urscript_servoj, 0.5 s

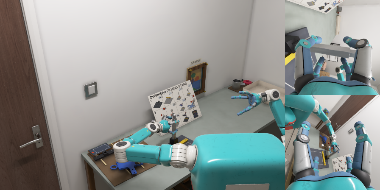R joints 54 33 -2 105 125 -80 58, 391 -106 405, -28 96 -7, 96 28 1, 126, tips 0 -73 123, 72 0 123, 0 72 123, -72 0 123. L joints 36 74 -42 107 -49 15 -12, 549 251 171, 62 -74 -24, 66 33 68, 73, tips 0 43 123, 42 0 123, 0 -43 123, -43 0 123. Torso joints 365. Base. Camera -1064 450 1253, 88 0 -47, -1 -100 -3
servoj([0.9363, 0.5750, -0.0342, 1.8287, 2.1746, -1.3964, 1.0093]) # right
rq_move(0) # right
set_thumb([0.000, -0.073, 0.123]) # right
set_index([0.072, 0.000, 0.123]) # right
set_middle([0.000, 0.072, 0.123]) # right
set_ring([-0.072, 0.000, 0.123]) # right
servoj([0.6348, 1.2835, -0.7266, 1.8638, -0.8490, 0.2604, -0.2075]) # left
rq_move(108) # left
set_thumb([0.000, 0.043, 0.123]) # left
set_index([0.042, 0.000, 0.123]) # left
set_middle([0.000, -0.043, 0.123]) # left
set_ring([-0.043, 0.000, 0.123]) # left
set_torso([0.365])
set_base([0.000, 0.000, 0.0000])

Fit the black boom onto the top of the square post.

servoj([0.5574, 1.5096, -0.6554, 1.9086, -0.7886, 0.4043, -0.1797]) # left
rq_move(106) # left
set_thumb([0.000, 0.044, 0.123]) # left
set_index([0.043, 0.000, 0.123]) # left
set_ring([-0.044, 0.000, 0.123]) # left
set_base([0.000, 0.000, -0.0002])
